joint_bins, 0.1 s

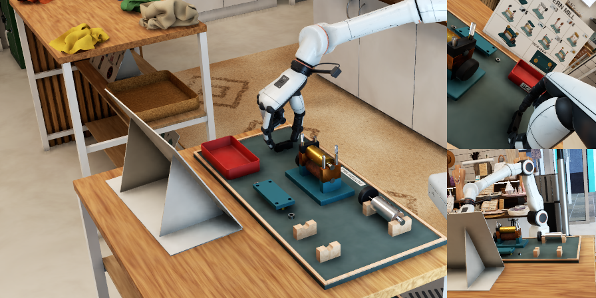R joints 22 4 105 18 53 -71, 615 -109 43, 0 1 -100, 95 30 0, 32, tips 20 30 177, 21 102 178, 9 64 89, -14 61 80, -31 59 72. Torso joints 334. Camera 970 1722 994, -9 -88 -46, -99 14 -8

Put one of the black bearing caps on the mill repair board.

127 126 122 121 137 132 65 128 127 128 128 129 128 128 128 129 128 127 129 128 128 129 128
